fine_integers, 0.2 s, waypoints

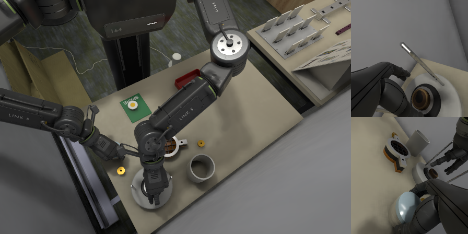R 419 -195 28, -1 0 -100, 77 64 0, 49, tips 13 7 104, 20 69 105, 5 69 105, -8 35 47, -18 35 43. L 580 -110 78, 0 0 -100, -98 17 0, 81, tips 13 11 103, 20 -88 105, 5 -89 106, -8 -34 56, -18 -33 50. Base. Camera 640 -124 722, -35 24 -90, 38 92 10
41879,-19450,2752,-13380,-28357,7,4931,1259,719,10445,2032,6923,10545,530,6898,10501,-802,3527,4708,-1828,3535,4281,58027,-11013,7828,-20198,24056,-3,8060,1288,1094,10312,2014,-8806,10469,477,-8920,10553,-850,-3378,5562,-1760,-3297,4992,0,0,0

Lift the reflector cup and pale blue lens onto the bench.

41819,-19471,2824,-13393,-28351,11,5023,1270,593,10448,2023,7038,10548,530,7016,10514,-813,3453,4763,-1803,3537,4275,58035,-10933,5596,-20011,24177,-39,6304,1296,-209,10447,2005,-7530,10526,496,-7723,10553,-860,-3362,5508,-1735,-3298,5008,-27,18,2
